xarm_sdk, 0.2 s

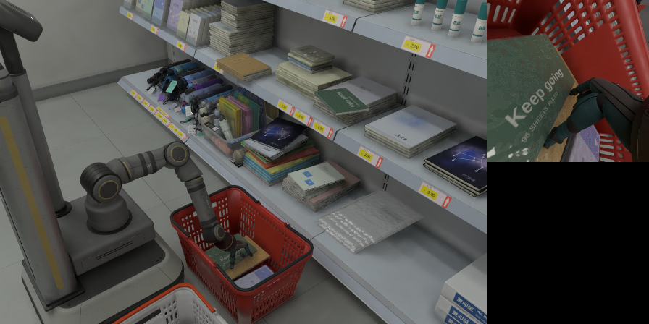R 463 -210 93, 2 -21 -98, 100 2 1, 60, tips 12 -10 103, 13 87 104, 5 37 62. Base. Camera -276 -1178 1378, 51 66 -56, 79 -61 0
arm.set_servo_cartesian([462.7, -209.5, 92.8, 179.3, 12.2, 91.1])
arm.set_gripper_position(629)
arm.move_thumb(12.1, -10.3, 103.3)
arm.move_index(13.0, 87.1, 104.5)
arm.move_middle(5.2, 36.8, 62.3)
base.move(0.0, 0.0, 0.0)

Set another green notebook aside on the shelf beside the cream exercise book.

arm.set_servo_cartesian([463.2, -203.5, 107.5, 179.3, 12.2, 91.1])
arm.set_gripper_position(646)
arm.move_thumb(12.4, -10.4, 103.4)
arm.move_index(12.9, 90.9, 103.5)
arm.move_middle(5.2, 36.8, 62.1)
base.move(0.0, -0.1, 0.0)
